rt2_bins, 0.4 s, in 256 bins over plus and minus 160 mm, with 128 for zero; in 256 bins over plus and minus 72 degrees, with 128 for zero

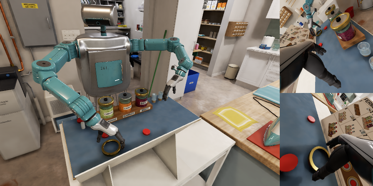R 626 -190 950, 0 1 -100, 68 74 0, 96, tips 15 -12 123, 22 105 124, 4 106 125. L 502 261 1024, 0 -1 -100, -27 96 -1, 96, tips 15 13 123, 21 -106 124, 4 -107 125. Base. Camera 1086 -331 1480, -74 46 -49, 51 86 4

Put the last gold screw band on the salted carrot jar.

0 129 129 118 128 128 128 0 128 128 128 128 128 128 128 128 128 128 128 128 128 128 128 0 128 128 128 128 128 128 128 128 128 128 128 128
